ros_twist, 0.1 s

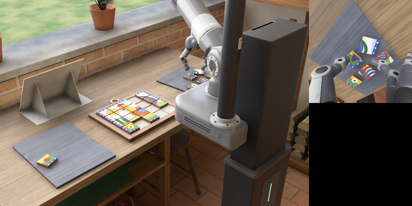R 585 -430 69, -1 1 -100, -64 -76 0, 61, tips 0 -43 176, 30 124 157, 0 41 178, -30 125 157. Base. Camera -650 971 906, 65 -58 -49, -67 -74 -2

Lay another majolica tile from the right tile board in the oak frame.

twist: {linear: {x: 0.020, y: -0.102, z: -0.021}, angular: {x: -0.05, y: 0.05, z: -0.51}}
gripper: {position: 0.061}
thumb: {thumb_x: 0.000, thumb_y: 0.000, thumb_z: 0.000}
index: {index_x: 0.000, index_y: 0.000, index_z: 0.000}
middle: {middle_x: 0.000, middle_y: 0.000, middle_z: 0.000}
ring: {ring_x: 0.000, ring_y: 0.000, ring_z: 0.000}
cmd_vel: {linear: {x: 0.000, y: 0.000}, angular: {z: 0.00}}
